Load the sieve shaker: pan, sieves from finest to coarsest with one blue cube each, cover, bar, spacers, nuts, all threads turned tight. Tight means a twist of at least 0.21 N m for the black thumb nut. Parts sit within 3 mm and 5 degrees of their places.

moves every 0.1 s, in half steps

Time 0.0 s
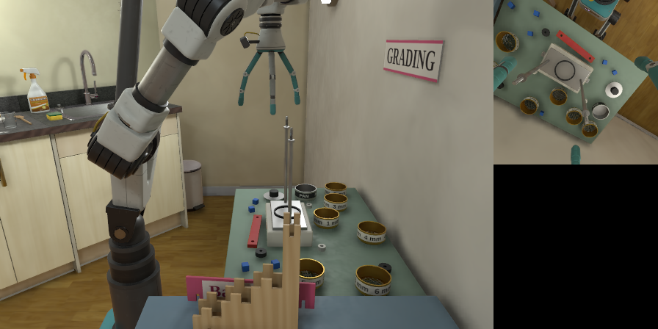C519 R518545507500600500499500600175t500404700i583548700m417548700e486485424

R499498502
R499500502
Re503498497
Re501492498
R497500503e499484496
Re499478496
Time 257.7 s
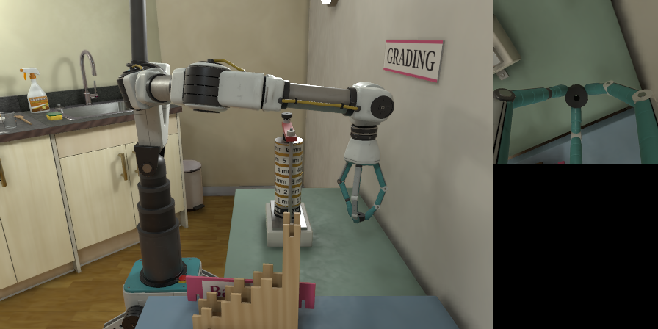C519 R569605455501600499555498416025t500482698i517510699m484510699e479523447

R427380538500482502500
R427380538500482502500
R429382536500480502500
R429382536500480502500e456470482
R429382536500482502500e462466487
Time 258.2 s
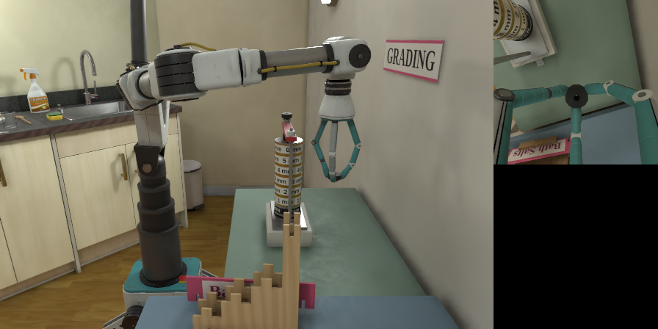C519 R554581462501600499566499425025t500482698i517510699m484510699e467516440

R427382538500482502500
R428382540500482502500
R425386545500482502500
R426394549500482502500
R429416554500484502500
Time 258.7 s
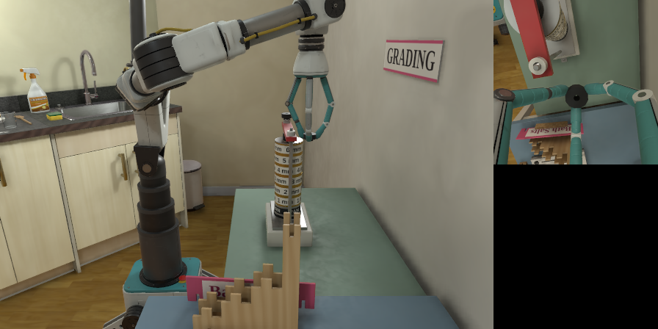C519 R539557471501600500575499434025t500482698i517510699m484510699e460510438

R437440554500486502500
R455470544i479489492
R473490531
R485500516500498502500
R492500508
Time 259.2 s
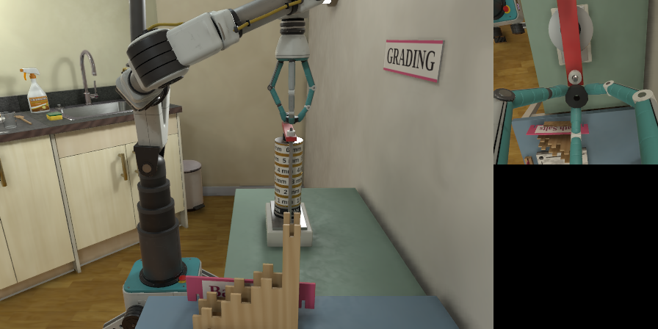C519 R530550479500600500579499439025t500482698i517510699m484510699e458509438

hold
hold
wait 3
R499500502
hold
hold
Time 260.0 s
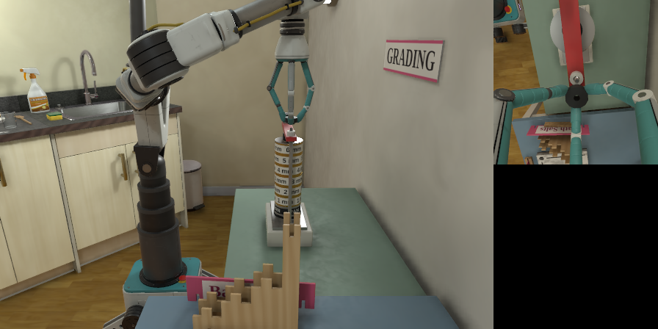C519 R530550479500600500579500439025t500482698i517510699m484510699e458509438

hold
hold
R498498509500500498500
R499500515
R499502521499500496500i478489491
R499502523
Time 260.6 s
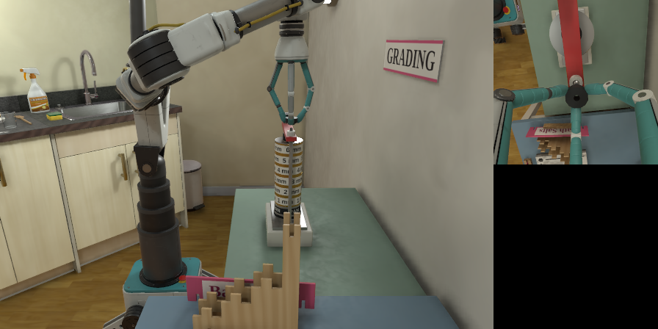C519 R530551481501600500579499439025t500482698i517510699m484510699e458509438

R498504519499500496500
R499508513
R499512506
R499514504
R499512502
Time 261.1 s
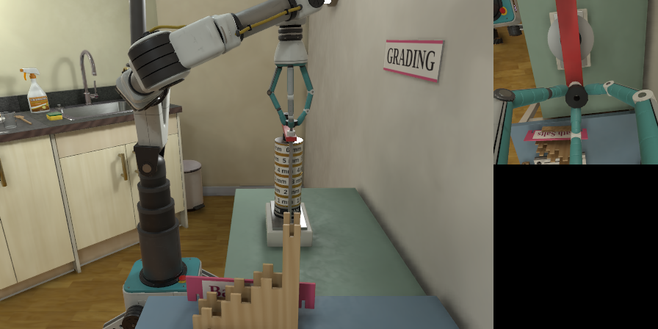C519 R530554483503600499579498439025t500482698i517510699m484510699e458510438

R497510503
hold
hold
hold
R499498502500522500500e493498498
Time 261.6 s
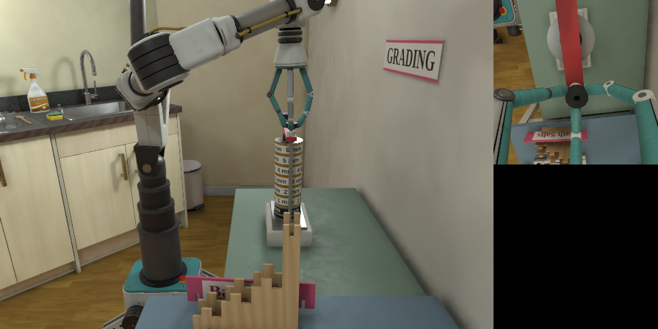C519 R530555483503600499579498439025t500482698i517510699m484510699e458510437

R499498502500548500500
R497498505500586500500
R497498505500614500500e498494500
R499498504500632500500
R499498504500638500500
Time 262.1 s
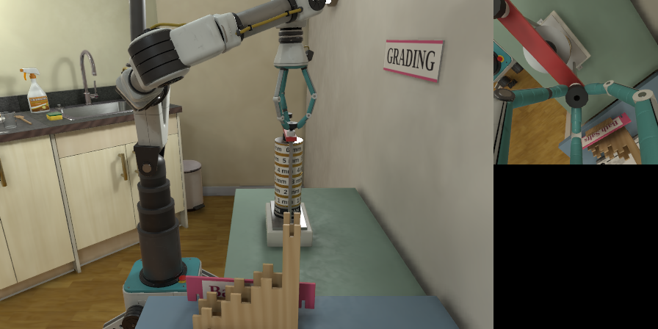C519 R530555483501600498521498402025t500482698i517510699m484510699e458509438

R499498504500640500500e500494502
R499498502500640498500t501512497i478490492m519491493
R499498502500640498500
R499498502500640500500e498496500
R499498502500640500500
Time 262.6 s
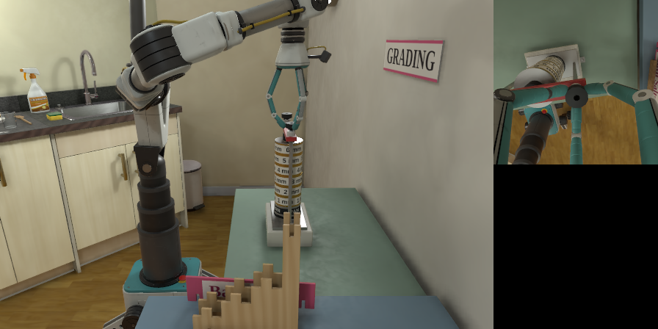C519 R531555483499600498428498431025t500482699i517510699m485510699e459507439

R499498502500640500500
R499498502500640500500t501513496i477491491e496492501
R498498500500640500500
R498498500500640500500
R498498500500640500500
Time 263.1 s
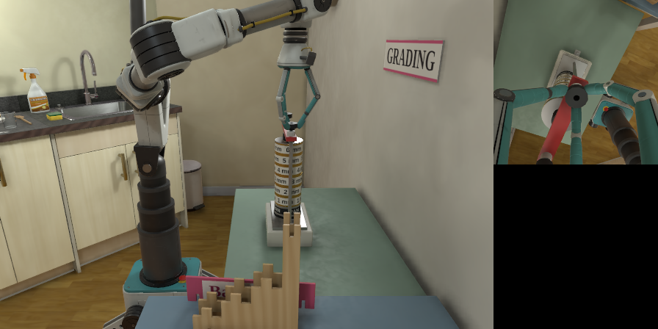C519 R531555483498600499403498526025t500482699i517510699m484510699e459505439

R496498501500640500500e493498498
R496498501500640500500
R496498501500640500500
R496498501500642500500e489498497
R496498501500642502500
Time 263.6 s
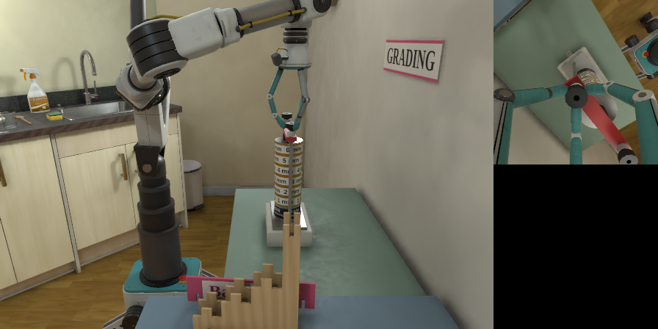C519 R531555483498600502472498596025t500482698i517510699m484510699e457504439

R494498501500640502500
R495498503500640500500
R495498503500636500500t501509497i483492494m515493495e486498495
R495498503500618500500t500503499i494497498m505498498
R497498503500588500500t500499500i501500500m499500500
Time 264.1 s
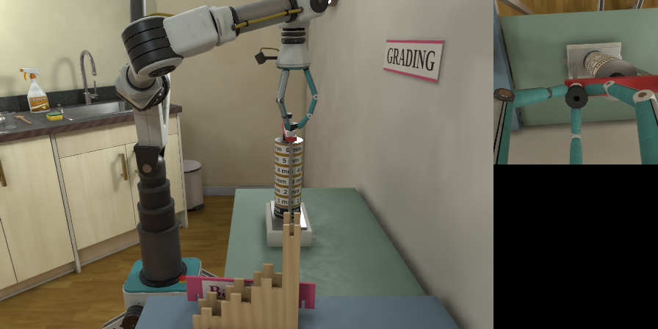C519 R531555483500600502562498578027t500481698i517510699m483511699e455503439

R497498503500534500500t500499500i501501500m499500500
R497498503500478498500t500498500i501501500m499501500
R497498503500424498500t500498500i501501500m499501500
R499498504500388498500t500494500i505503500m495503500e501512496
R499498504500368498500t500492500i507503500m493504500
